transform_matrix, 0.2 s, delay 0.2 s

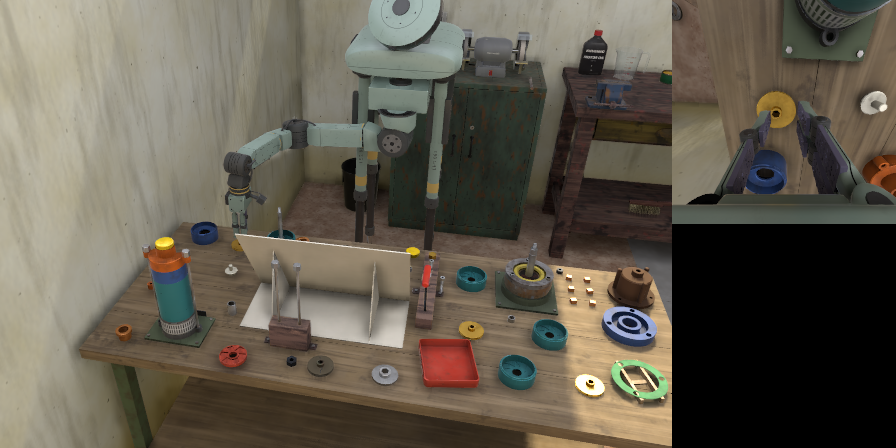R 578 -457 75, 0 -3 -100, 100 4 0, 34. Base. Camera 2135 210 1142, -83 -18 -53, -21 98 0
matrix: -0.043 0.999 0.003 0.578 0.999 0.044 -0.030 -0.457 -0.030 0.001 -1.000 0.075; gripper: 0.034
base: 0.000 0.000 0.000

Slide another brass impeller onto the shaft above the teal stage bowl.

matrix: 0.000 1.000 0.003 0.565 1.000 0.000 0.000 -0.471 0.000 0.003 -1.000 0.054
